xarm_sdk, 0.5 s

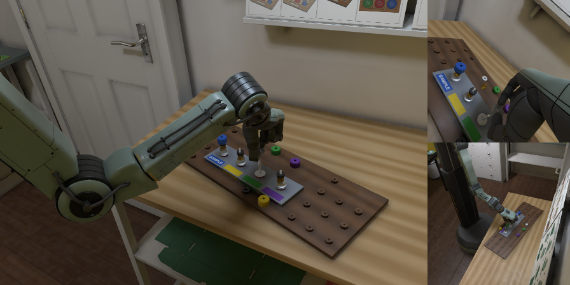R 632 -42 901, 0 0 -100, 87 49 1, 10, tips 23 35 129, 24 74 131, 8 54 78, -13 51 69. Base. Camera 142 -632 1473, 43 70 -57, 80 -58 -12
arm.set_servo_cartesian([632.4, -42.2, 901.4, 179.7, -0.1, 119.5])
arm.set_gripper_position(71)
arm.move_thumb(22.7, 35.2, 129.1)
arm.move_index(24.0, 74.2, 130.7)
arm.move_middle(8.2, 53.7, 78.2)
arm.move_ring(-13.3, 50.5, 69.1)
base.move(0.0, 0.0, 0.0)

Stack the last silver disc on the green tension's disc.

arm.set_servo_cartesian([631.1, -40.5, 892.1, 179.7, 0.1, 119.5])
arm.set_gripper_position(0)
arm.move_thumb(22.6, 38.4, 127.2)
arm.move_index(24.9, 69.9, 128.8)
arm.move_middle(8.2, 53.2, 78.5)
arm.move_ring(-13.2, 50.2, 69.7)
